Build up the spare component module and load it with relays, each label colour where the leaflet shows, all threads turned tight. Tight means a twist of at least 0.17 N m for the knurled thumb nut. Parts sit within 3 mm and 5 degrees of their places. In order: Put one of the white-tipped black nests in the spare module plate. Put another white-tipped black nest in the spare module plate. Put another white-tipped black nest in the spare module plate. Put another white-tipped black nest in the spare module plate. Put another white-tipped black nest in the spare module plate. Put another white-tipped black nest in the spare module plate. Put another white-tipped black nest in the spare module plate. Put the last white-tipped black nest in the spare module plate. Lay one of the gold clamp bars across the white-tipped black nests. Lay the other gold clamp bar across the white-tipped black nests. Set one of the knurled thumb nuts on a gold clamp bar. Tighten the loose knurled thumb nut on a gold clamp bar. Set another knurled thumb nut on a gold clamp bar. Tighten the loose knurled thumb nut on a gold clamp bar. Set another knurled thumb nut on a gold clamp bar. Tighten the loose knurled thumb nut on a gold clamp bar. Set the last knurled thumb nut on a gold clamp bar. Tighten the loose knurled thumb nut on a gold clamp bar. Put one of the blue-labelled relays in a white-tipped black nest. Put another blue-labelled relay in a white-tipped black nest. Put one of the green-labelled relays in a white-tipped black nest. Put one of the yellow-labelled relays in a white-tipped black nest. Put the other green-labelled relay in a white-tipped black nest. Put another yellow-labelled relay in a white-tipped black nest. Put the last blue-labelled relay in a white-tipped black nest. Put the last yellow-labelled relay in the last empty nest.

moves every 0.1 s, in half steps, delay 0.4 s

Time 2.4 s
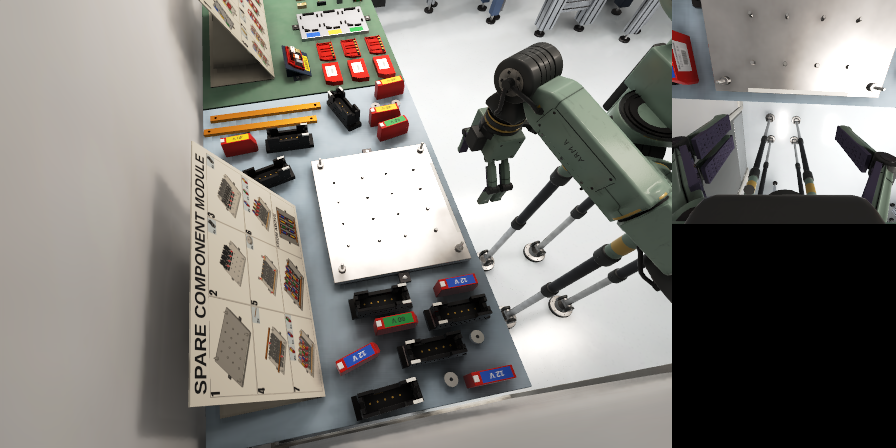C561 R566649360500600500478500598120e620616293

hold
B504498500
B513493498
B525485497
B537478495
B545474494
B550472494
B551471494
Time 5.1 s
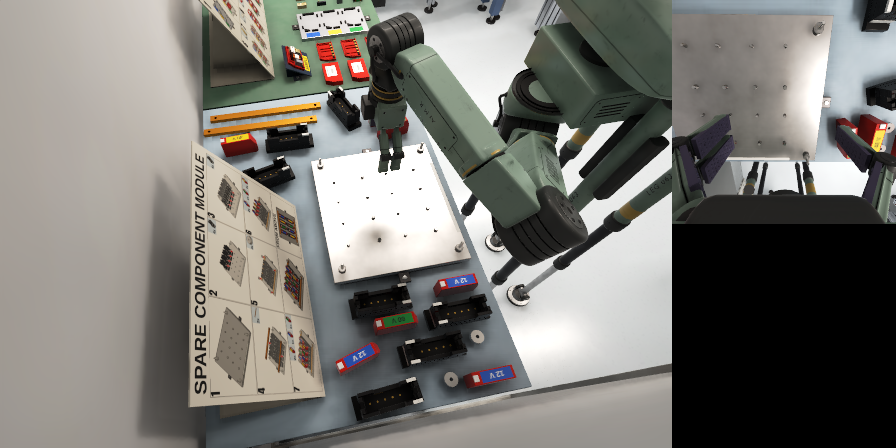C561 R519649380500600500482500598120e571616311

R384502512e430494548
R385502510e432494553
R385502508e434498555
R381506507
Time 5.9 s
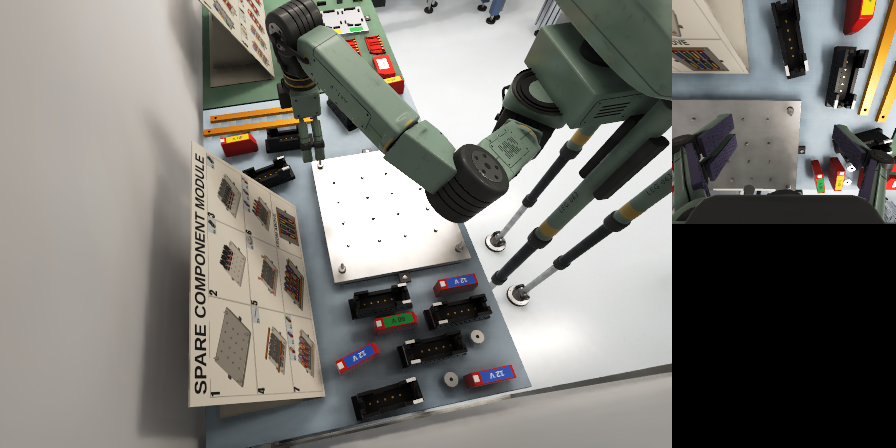C561 R477644383501600500482500598115e543612329

R392542478499500510500
R395548475497500510500
R399550474497500512500
R425550480497500510500
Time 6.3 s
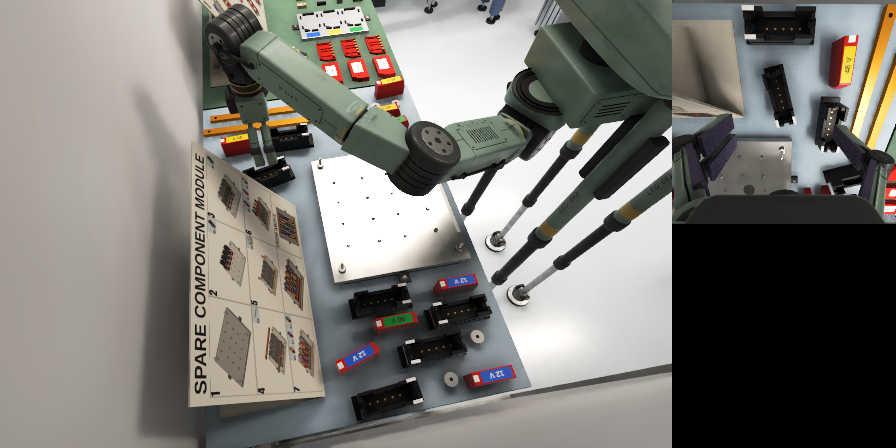C561 R452648382500600500482500598115e529615344

R450546485
R473528492498500506500
hold
hold
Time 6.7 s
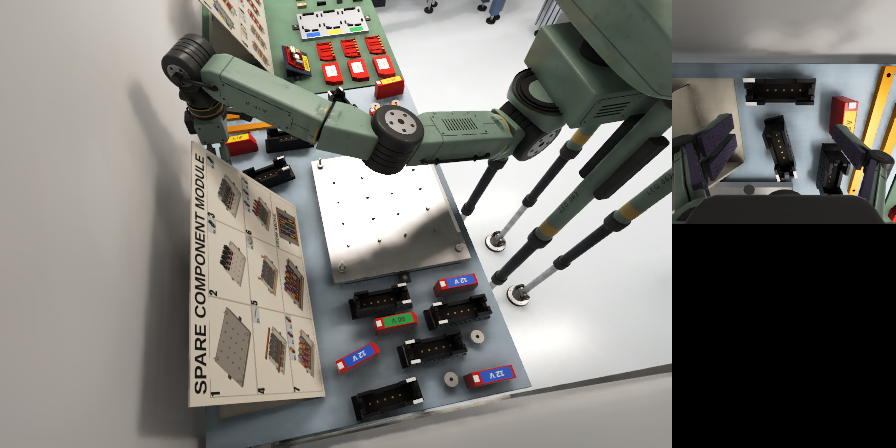C561 R430657377495600499482500598115e518621360

hold
hold
hold
R499524498
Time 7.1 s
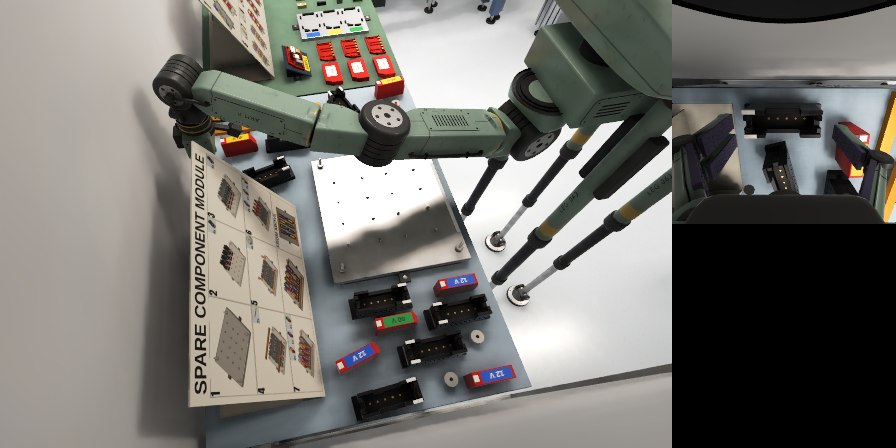C561 R423664375492600499482500598115e515625365

R499550498
R499556498
R500546500
R500526500
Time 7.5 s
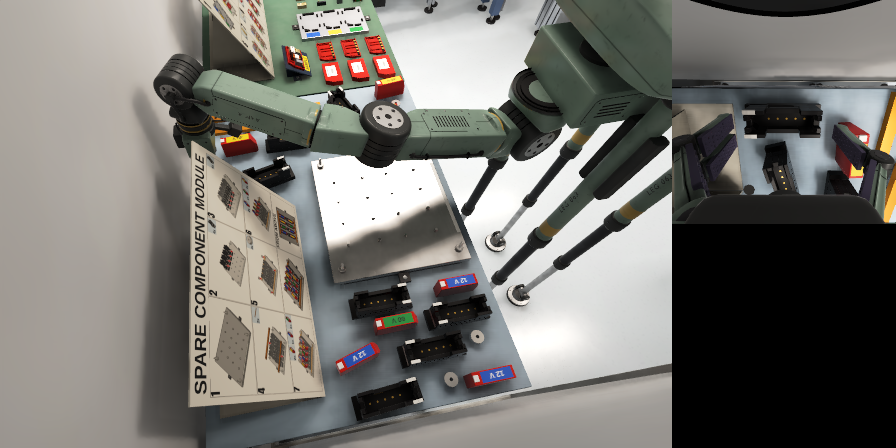C561 R423664375491600498482500598115e516624365

hold
hold
R500500500501500498481
hold
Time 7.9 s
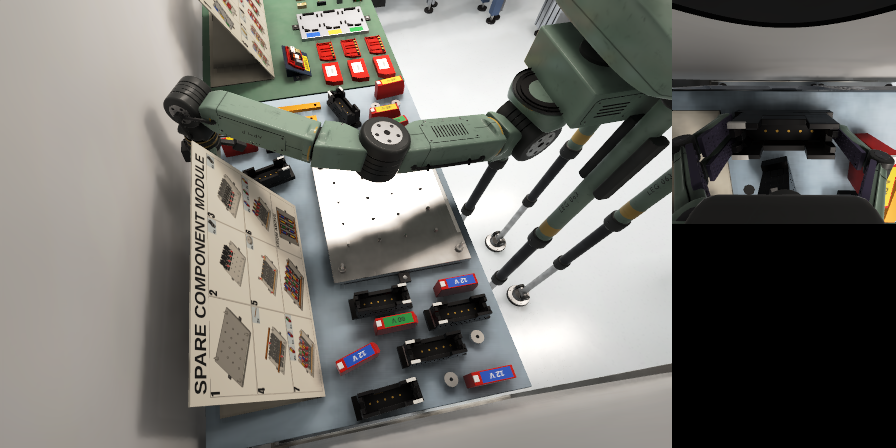C561 R423675375491600498482500598115e516630360

hold
hold
hold
hold
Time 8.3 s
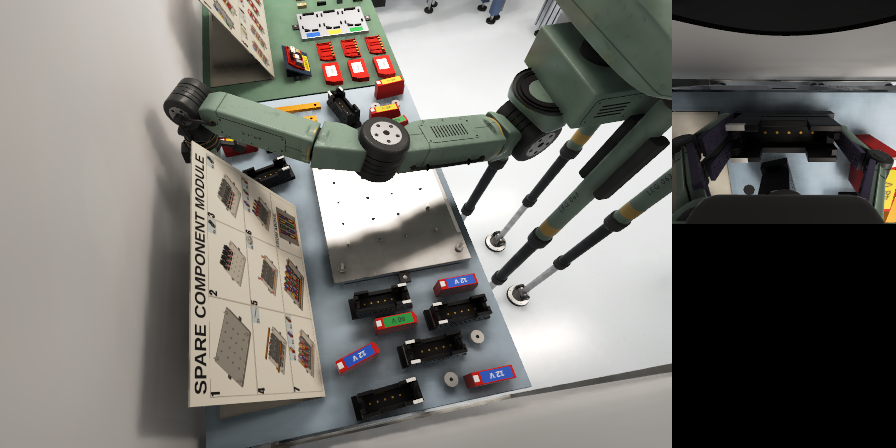C561 R423675375492600499482500598112e516630360

hold
hold
hold
hold
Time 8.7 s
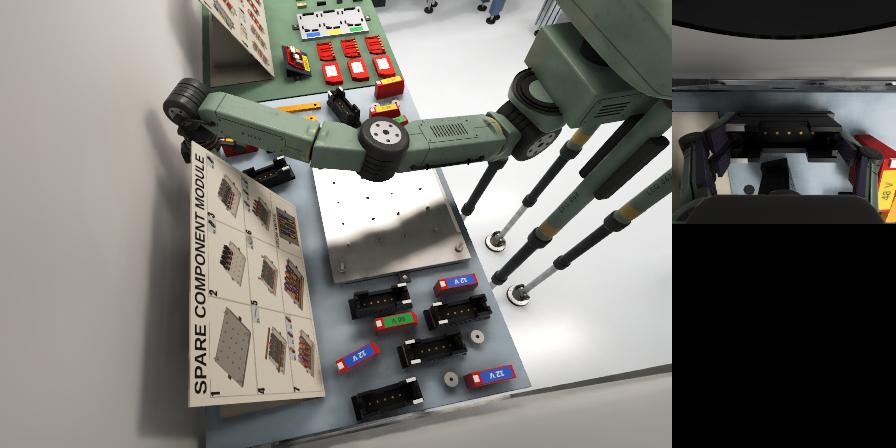C561 R423675375492600499482500598105e516630361

R500466500
R504434501500496500500
R518416503500482500500
R534424504500466500500
R551452505501446498500
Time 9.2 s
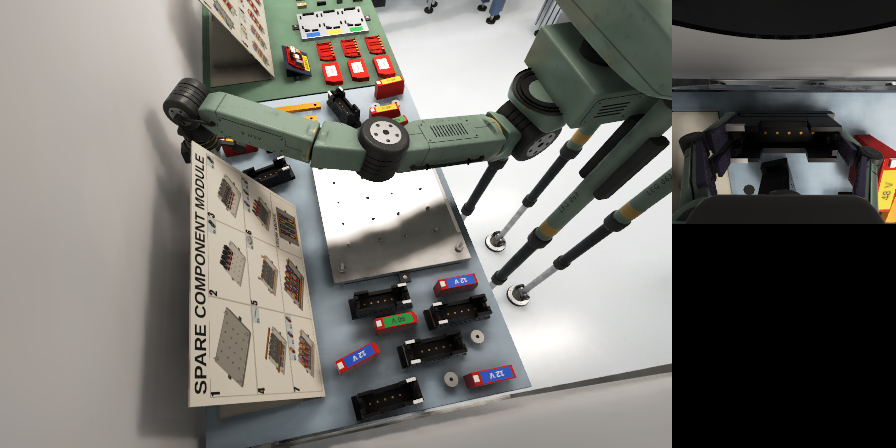C561 R423675375492600499482500598105e516630361

R565482505503430497500
R571498506503426497500
R573500507501424496500
R572502509501426496500
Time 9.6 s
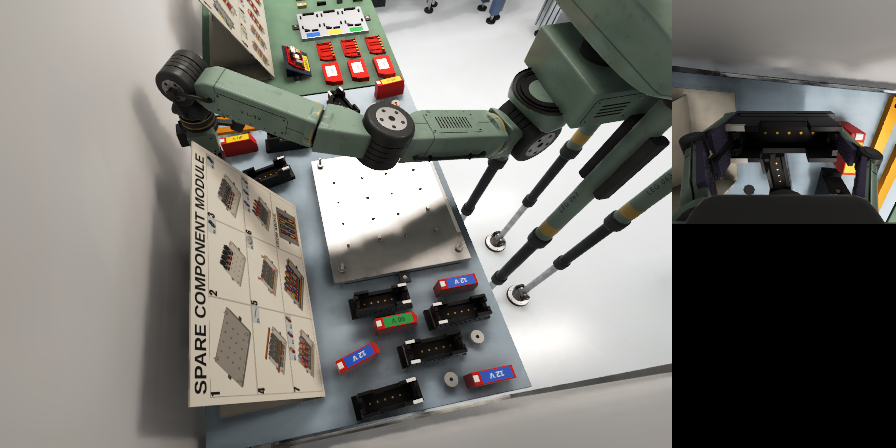C561 R427660375492600497469500595105e517622361

R575502508501424496500
R584502506501424498500
R593500504498428499500
R608500503498434499500
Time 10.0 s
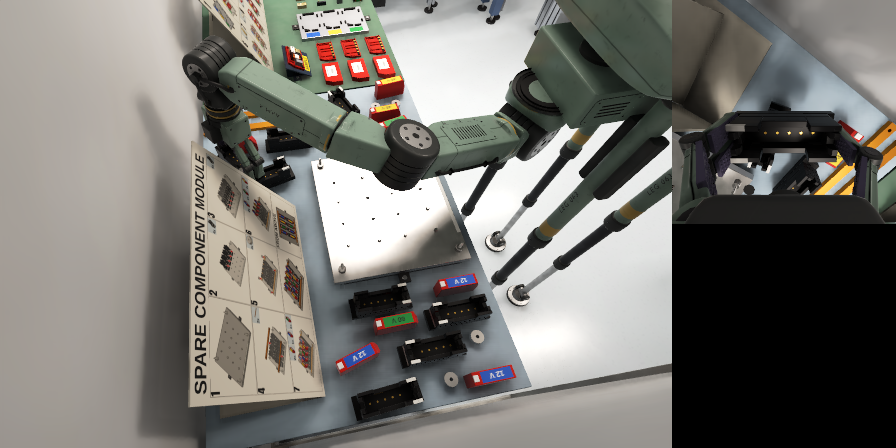C561 R441658377495600495424500565105e525619347

R616500501501444498500
R622500496501462498500
R621500492501480496500
R617504491501492496500
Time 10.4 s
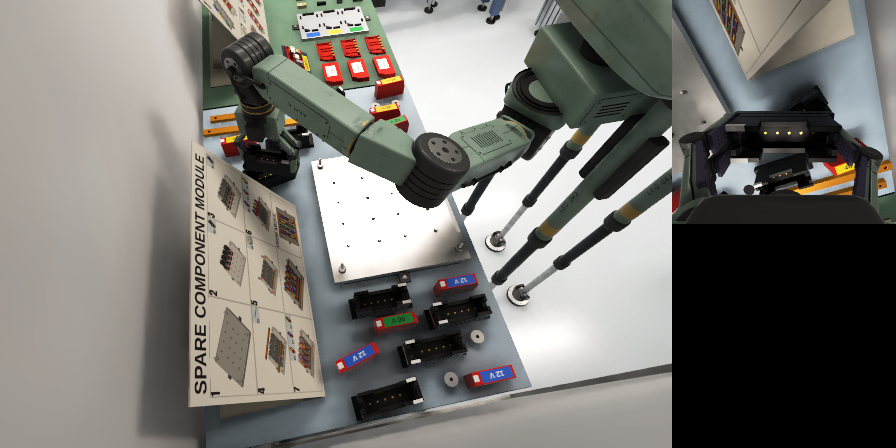C561 R460658378498600492401499513105e535615335

R607512490
R573526494
R538536499e523508484
R515528500
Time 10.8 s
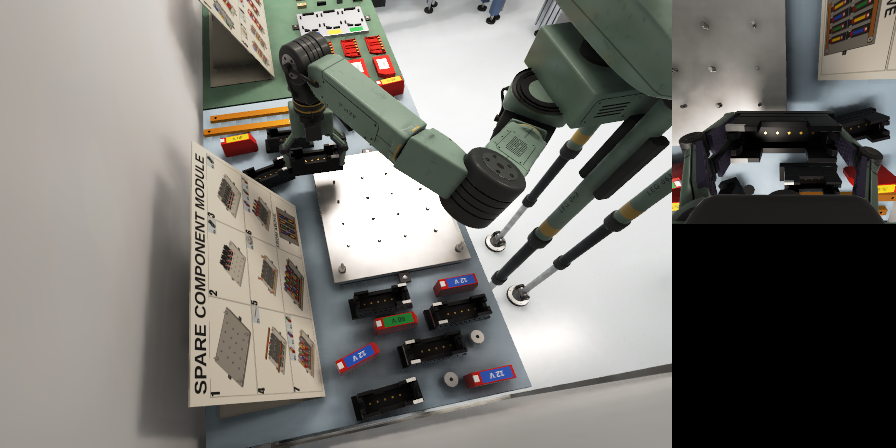C561 R486659378500600491401499483105e552610323

hold
hold
hold
hold
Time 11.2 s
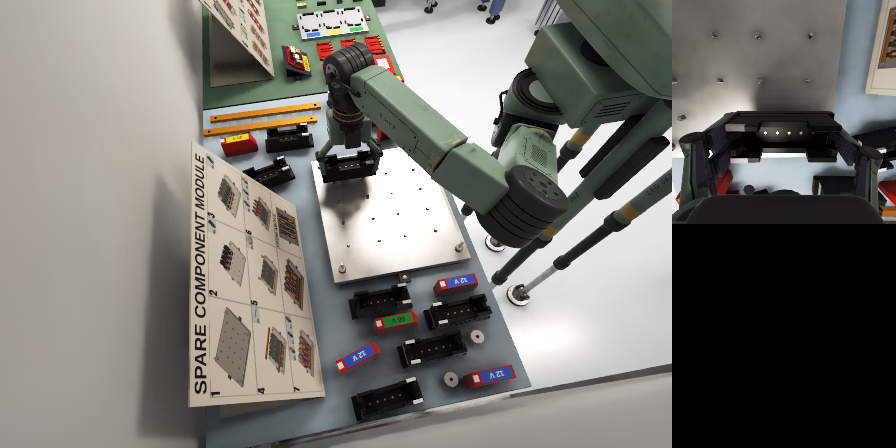C561 R502664377501600492402500482105e563611316

R500506500
R501512498500498500500
R501516498
R502516501
R501516502
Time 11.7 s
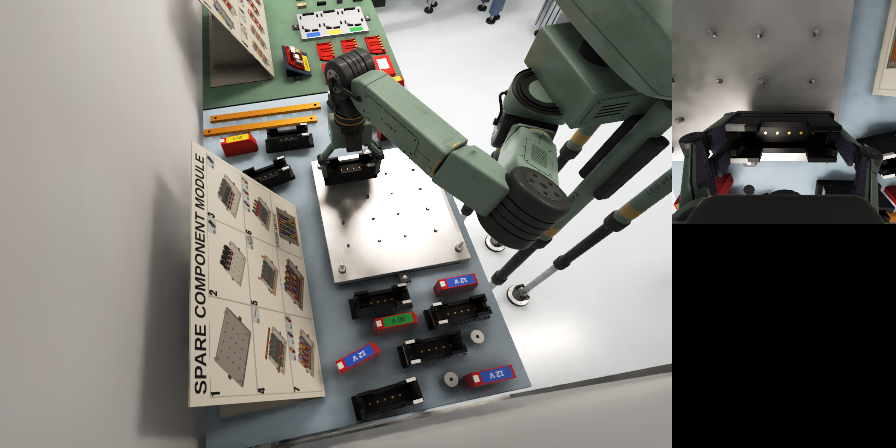C561 R503665377502600492402500482105e563611316

R500514500
R498508499
R500502500
hold
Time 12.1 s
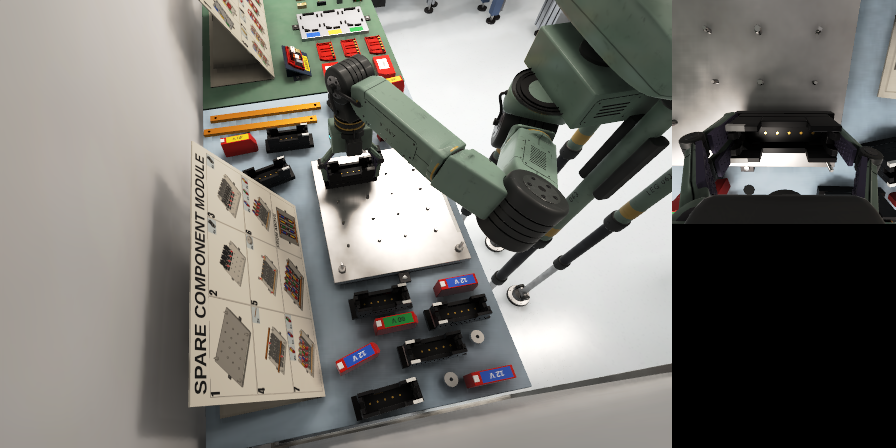C561 R503668377502600492402500482105e563613315

hold
R500502500498500499510
R500500500498500499507
R500500500
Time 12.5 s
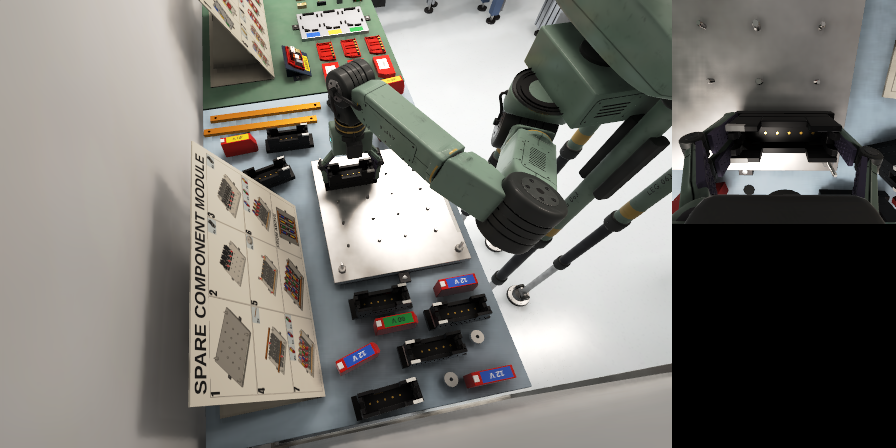C561 R503670377501600492402500482105e563613315

hold
hold
hold
hold
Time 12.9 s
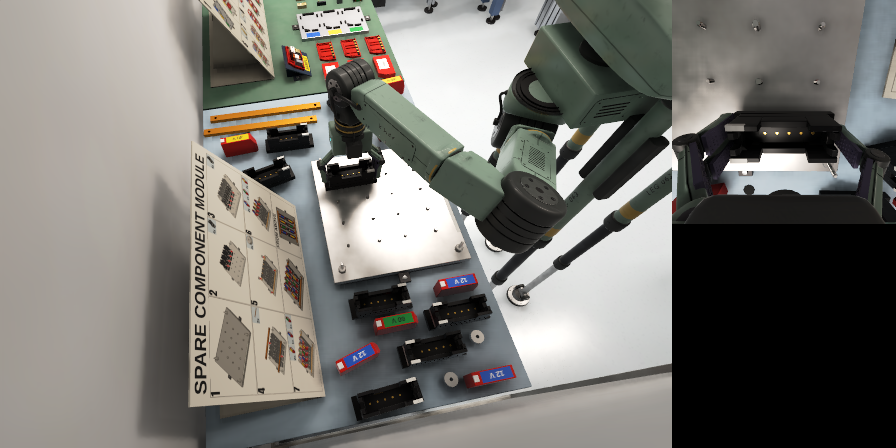C561 R503670377502600491402500482112e563613315

R500466500
R496434499500502500460
R483420501502514499460
R462426503503530497460
R434454505503550497460
R410484507505566497460
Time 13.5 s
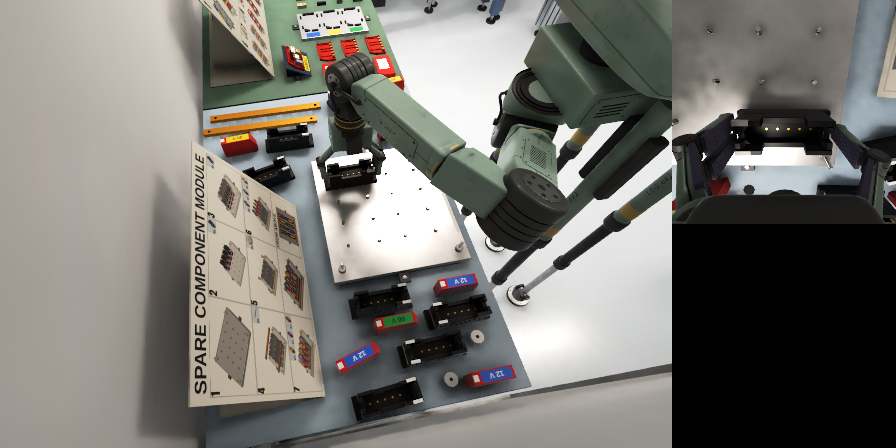C561 R503665376502600491402500482112e563612316

R402502508505572497460
R397504509504576499466
R399504510504576499500
R400506508504576499500
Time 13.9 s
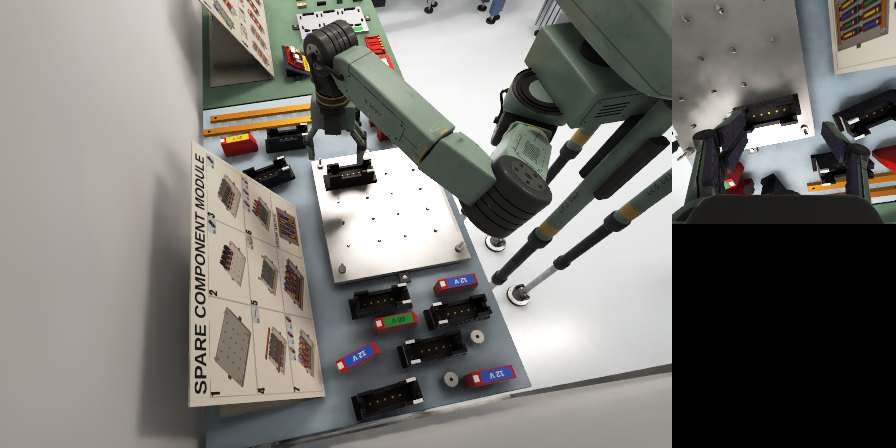C561 R492652377501600494401502510088e557610320

R402510508504574501500
R406516508503570503500
R434532505503550503500e467514534
R463544504501528502500e492500512
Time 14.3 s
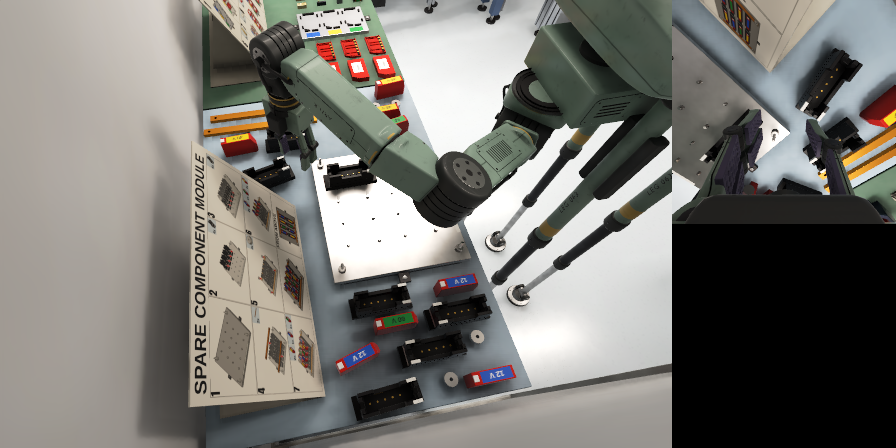C561 R470653379502600498422503562052e541617328

R483532501499512504500
hold
hold
hold
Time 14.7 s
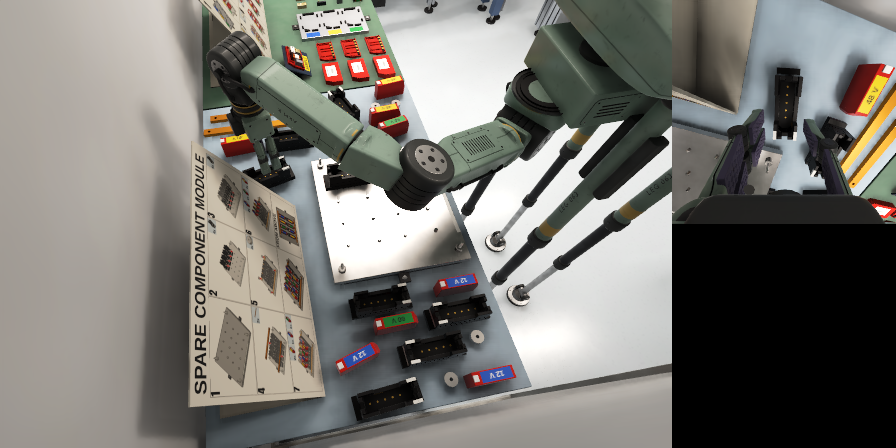C561 R453658380501600501455500590050e530622339

hold
R500526500
R500552500
R501562498
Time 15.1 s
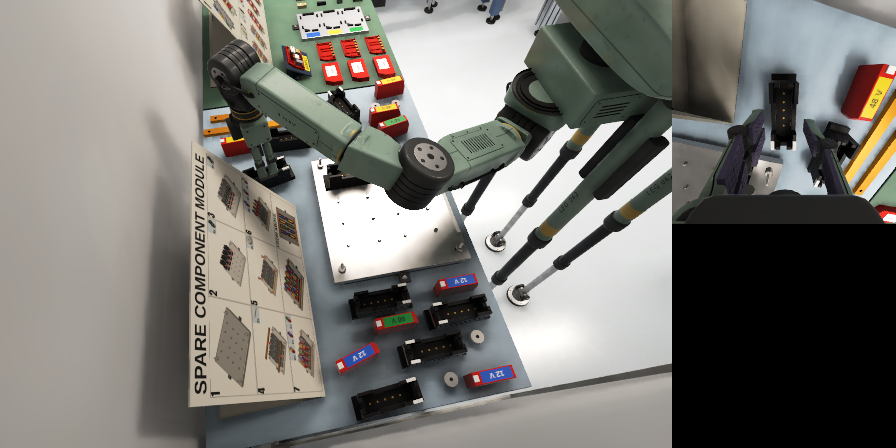C561 R452661380500600500458500591050e530621339

R501552498
R502530501502502501500
hold
R500500500500500500500
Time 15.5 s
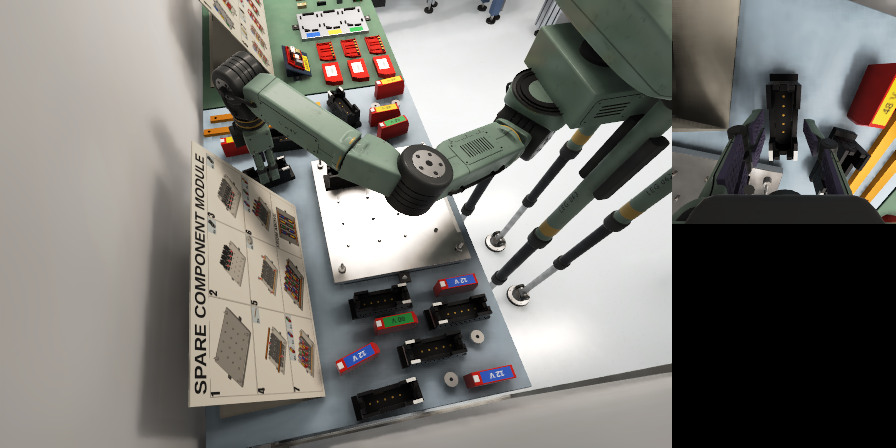C561 R452668380500600500458500591050e530624338

R500500500500500500481
hold
hold
hold
hold
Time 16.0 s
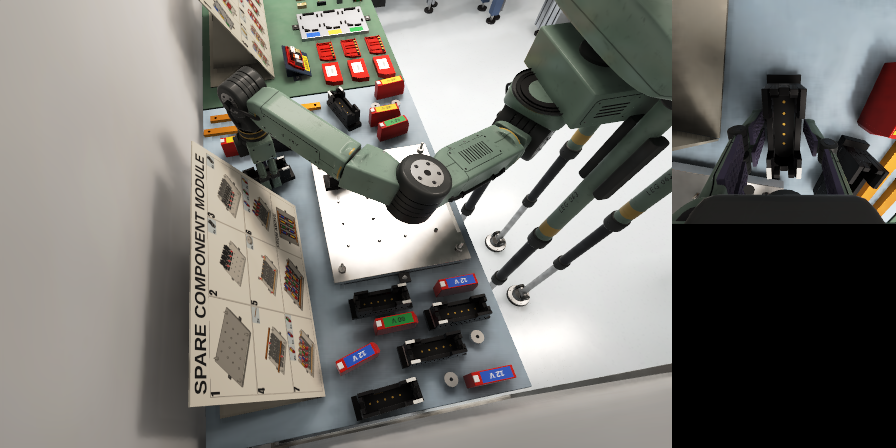C561 R452673380500600500459499591050e530627336

hold
hold
hold
hold
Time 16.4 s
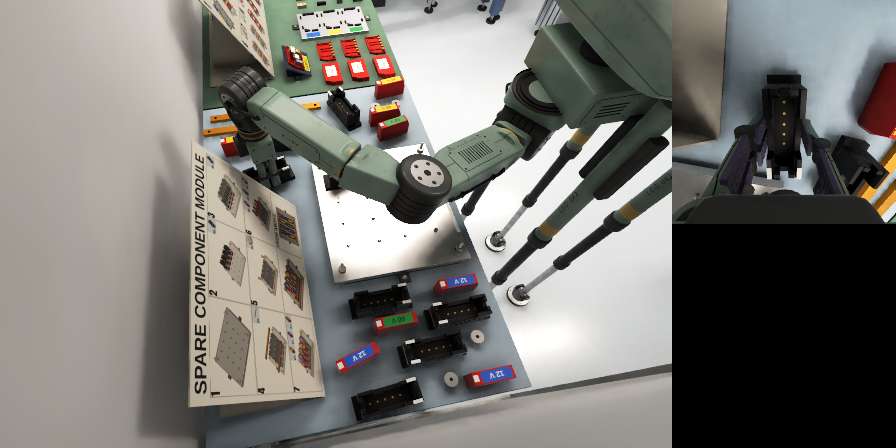C561 R452673380500600501459499591039e530628336

hold
R500464500
R507430496
R539416489500504500500
R572426475498510499500
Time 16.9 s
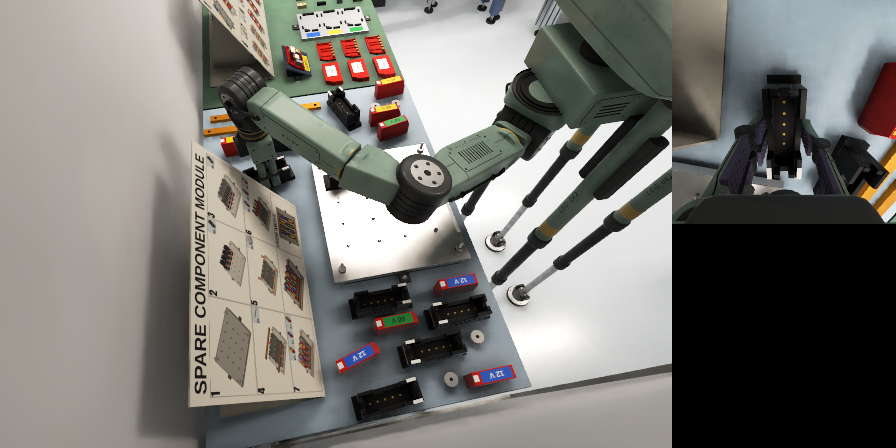C561 R452673380500600501459499591039e530628336

R596442466500514500500
R611454462501514498500
R616460459501516498500
R618460460501516498500
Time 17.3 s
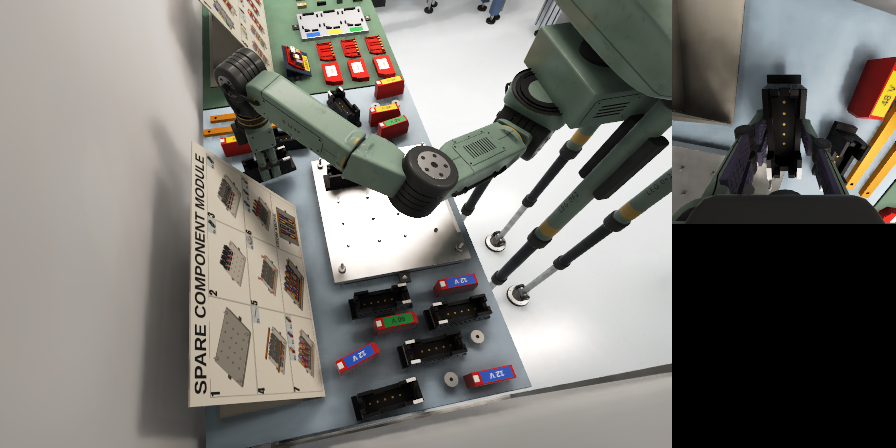C561 R456662379500600500460499592039e532622335

R618460460501516496500e596482449
R612468460499516496500e601470461
R588496470499512498500e584486469
R558528482501508498500e554516472
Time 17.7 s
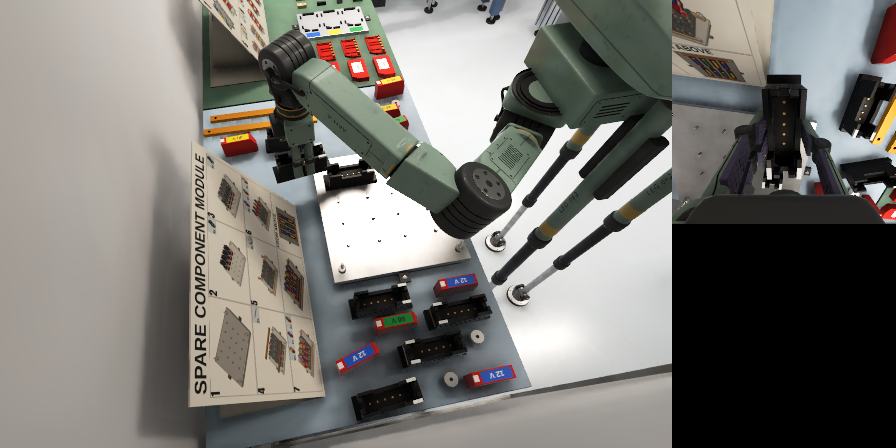C561 R479651371498600500470500595039e550617321

R528544491e525526480
R509546497e510522488
R500544500
R500544500
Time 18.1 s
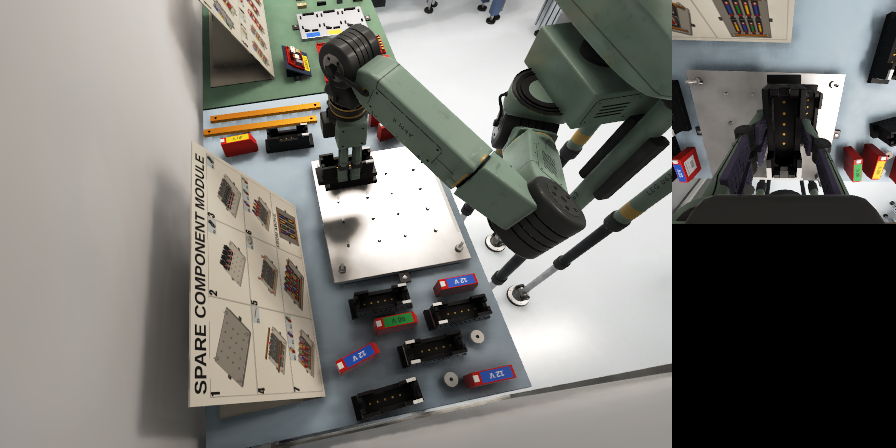C561 R502645364499600500481500598039e570614312

R500544500
R500538500
R500522500
R500506500
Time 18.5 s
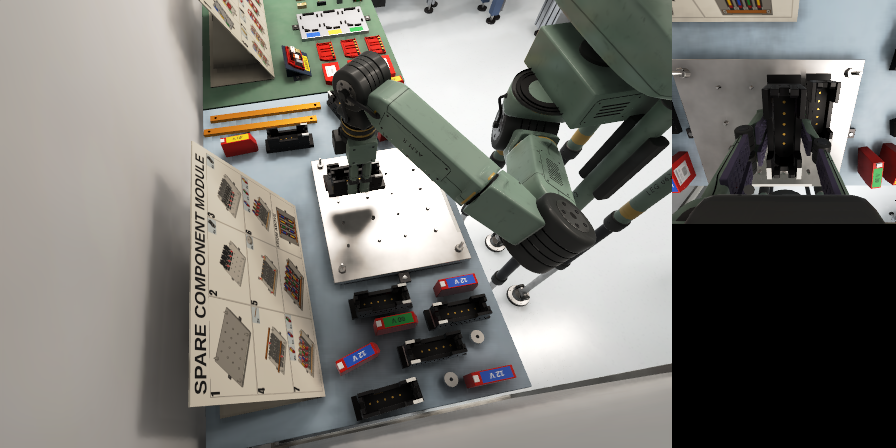C561 R505655363500600500482500598039e574619309

hold
hold
hold
R500504500
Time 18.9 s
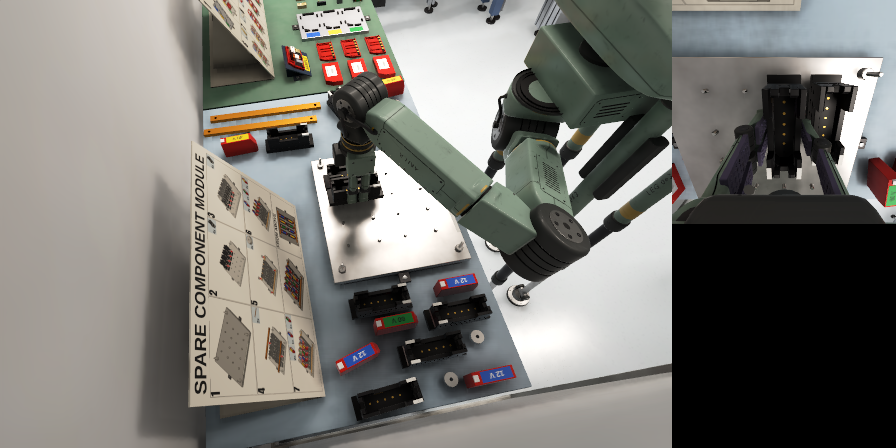C561 R505663363500600500482500598039e574623307

R502512501
R502516501501500498500
R500516500
R500514500
R500514500
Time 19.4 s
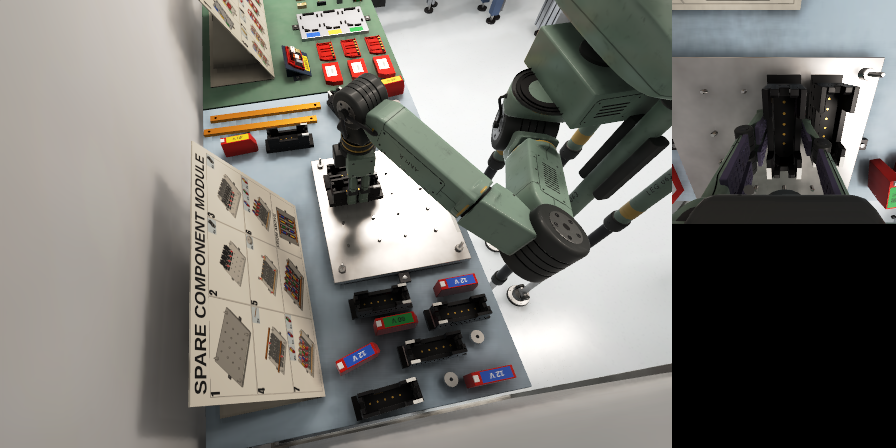C561 R505664363500600500482500598039e574623307

hold
hold
R500502500
hold
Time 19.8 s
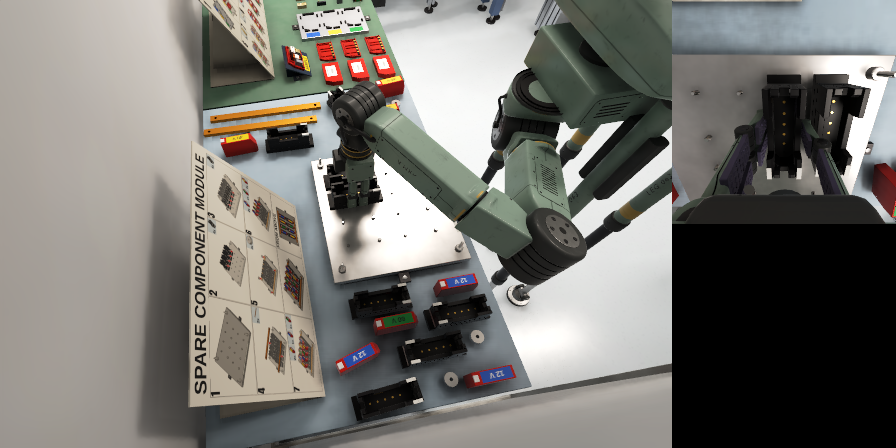C561 R505668363501600500482500598039e574625307

hold
R500502500500498500510
R500500500500500500505
R500500500500500500500
R500498500
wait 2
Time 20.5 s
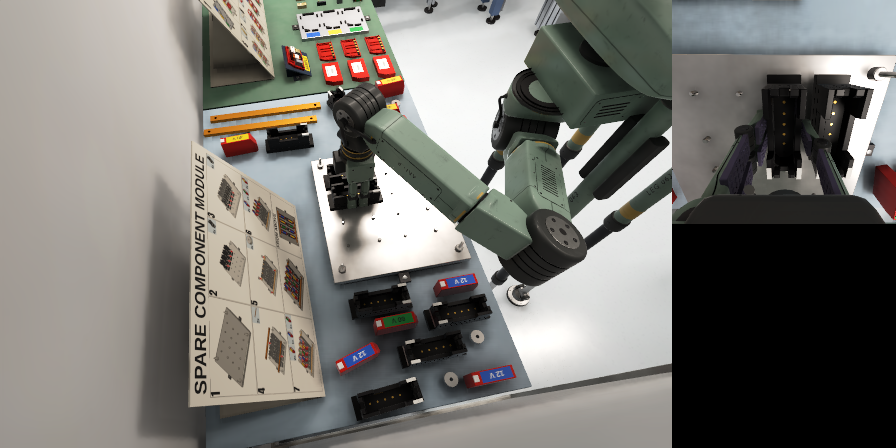C561 R505668363500600501482499598039e574626306

hold
hold
R500466500
R497434503500500500505
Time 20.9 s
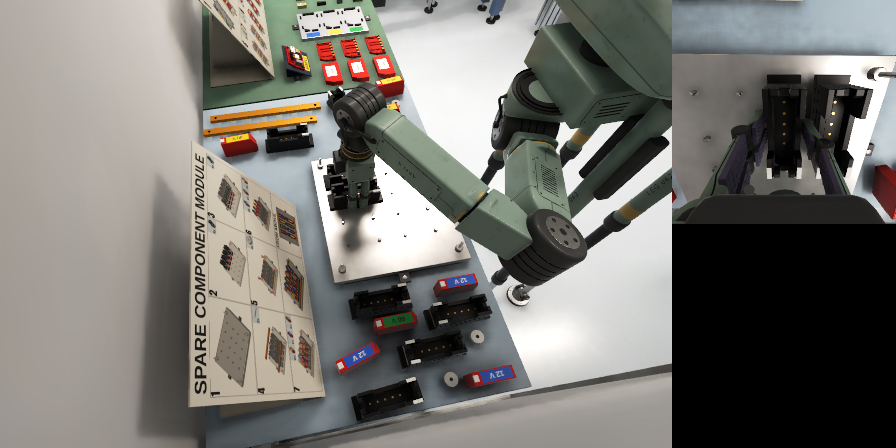C561 R505668363500600501482499598044e574626306

R481428523
R459436546
R440464570
R427492585500502500500e410470559
R418502595
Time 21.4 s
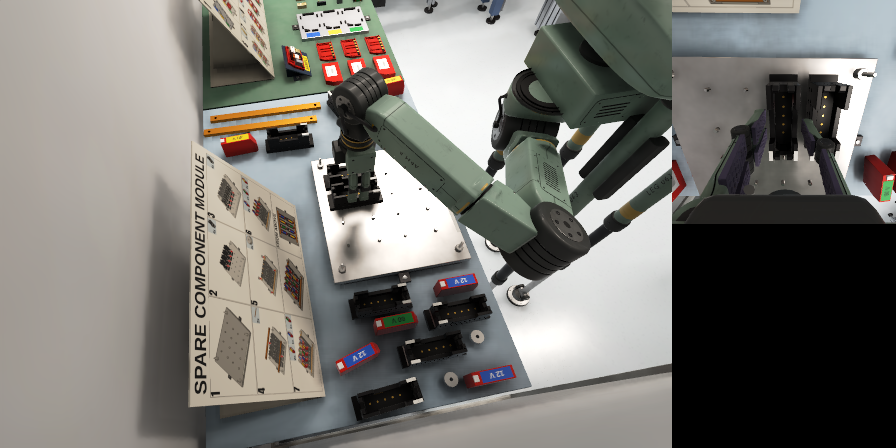C561 R505659363500600501482499598047e573622308

R417504596
R420504593499502502500
R418504593
R421508589
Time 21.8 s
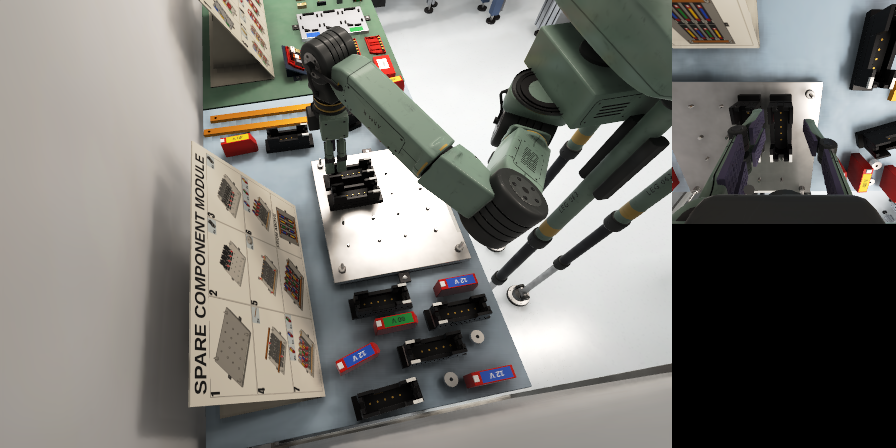C561 R491652379501600501483500598049e557614318

R429516583
R449532560
R472546531
R489534509
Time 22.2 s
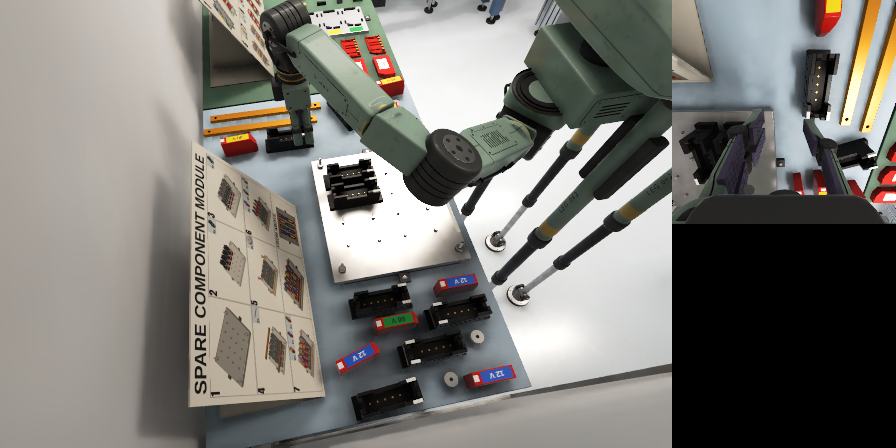C561 R473653400501600500484500599049e537612335

hold
hold
hold
hold
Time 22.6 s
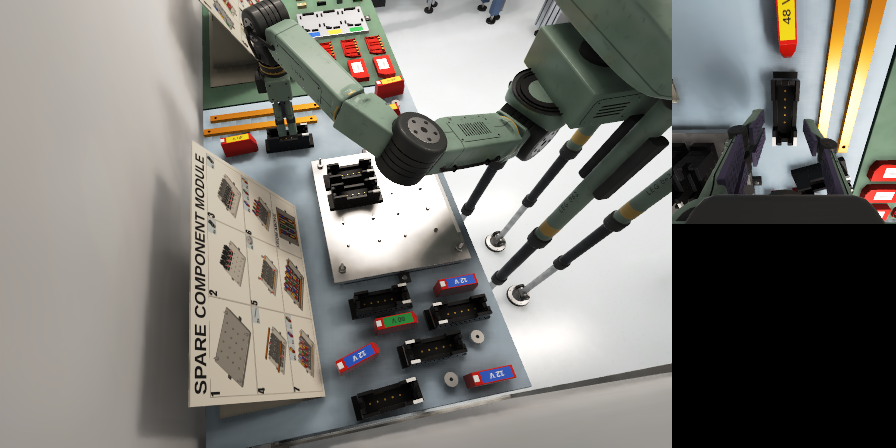C561 R464660410501600500484500599049e526615348

R498516499500502500500
R498532499
R500544500498502499500
R500548500
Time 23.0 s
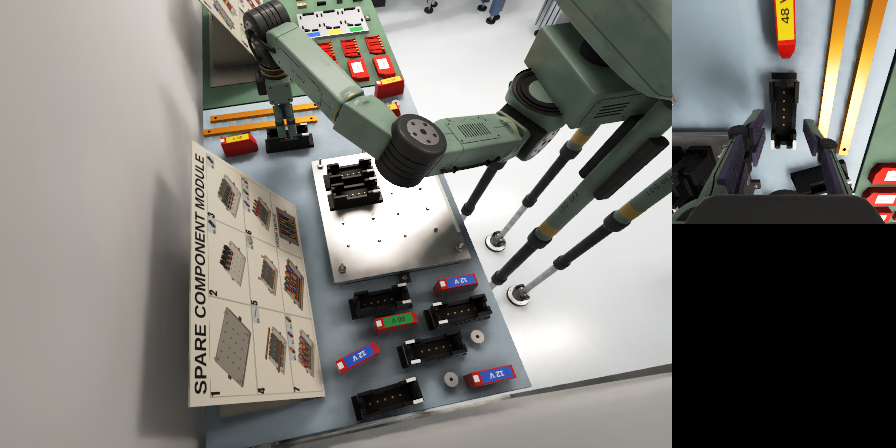C561 R464660410500600500484500599049e526616347

R500542500
R500530500
R500516500
hold
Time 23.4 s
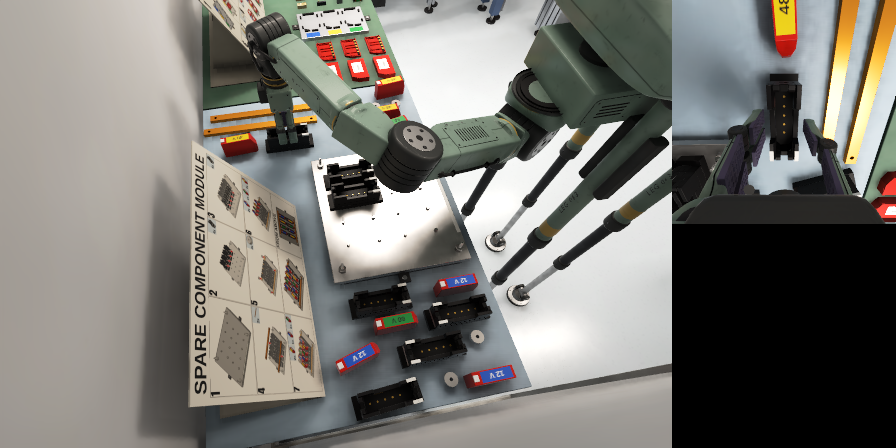C561 R463668410500600499485501599049e526619347

hold
R500498500500500500481
hold
R500500500
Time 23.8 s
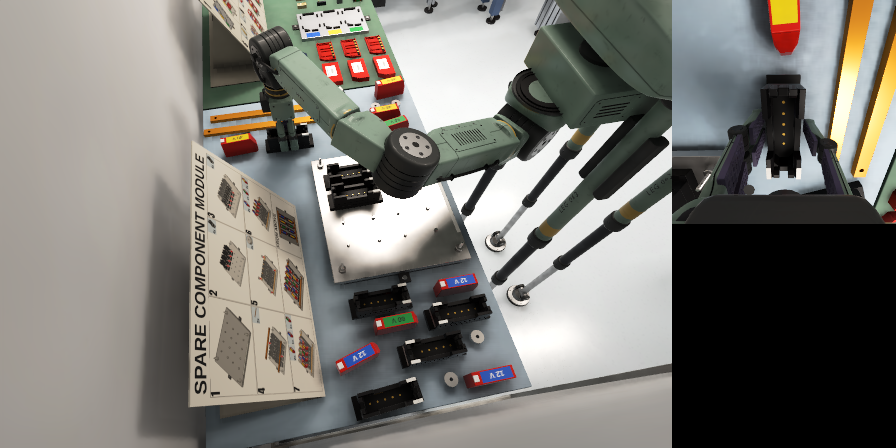C561 R463673410500600499485501599049e525622346

hold
hold
hold
hold
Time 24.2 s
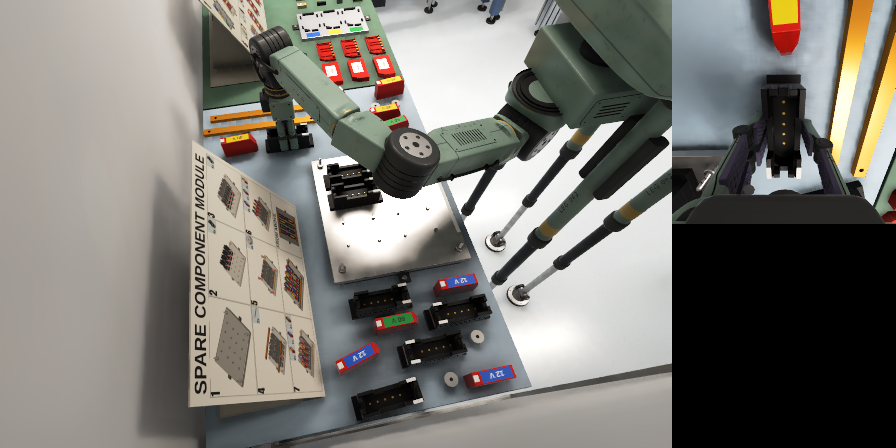C561 R463673410500600499485501599040e525622346

hold
hold
hold
R500468500
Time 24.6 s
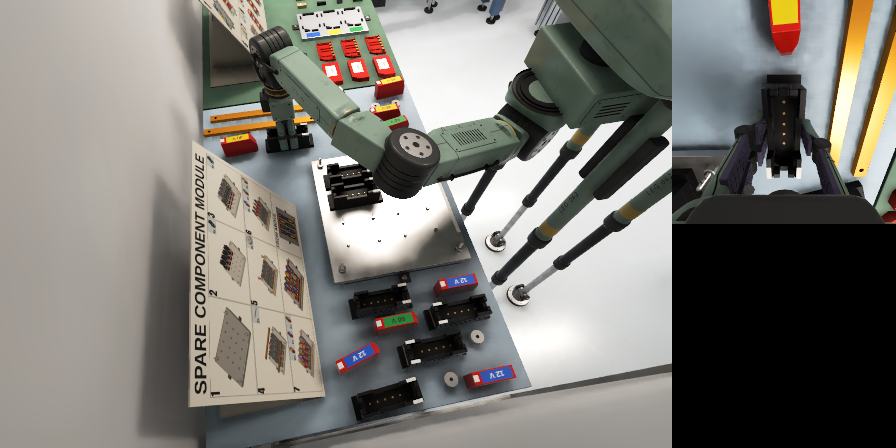C561 R463673410500600499485501599039e525622346

R501434498
R507410492
R517412478
R539438447500498500500
R558466415e563478427
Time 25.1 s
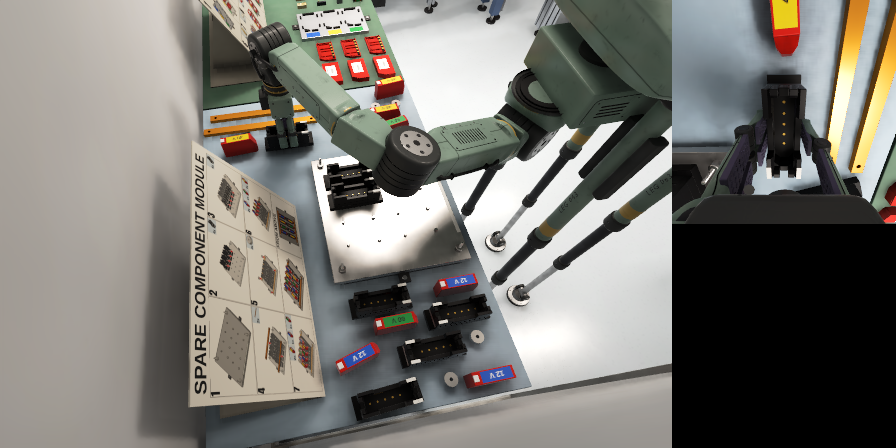C561 R463669410500600499485501599039e525621346

R569484401e578490413
R569490401e581500418
R569492401e583504424
R572492398501498498500
